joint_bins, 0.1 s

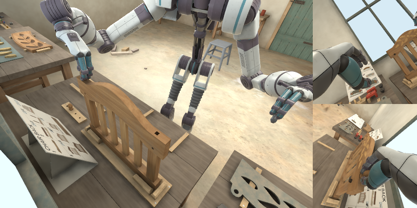R joints 57 41 -15 104 80 -91 -37, 687 -261 1089, 11 5 -99, 34 94 8, 10, tips 21 42 152, 33 72 154, 8 75 154. L joints -5 20 50 129 97 -54 -49, 462 474 1064, 73 -26 -63, -58 24 -77, 51, tips 21 -22 153, 33 -94 154, 9 -94 155. Torso joints 509. Base. Camera 1083 277 1465, -69 -33 -65, -49 87 7

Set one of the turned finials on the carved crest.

127 128 128 128 128 128 128 1 128 128 128 128 128 128 128 128 128 128 128 128 128 128 128 128 108 128 128 128 128 128 128 128 128 128 128 128 128 128
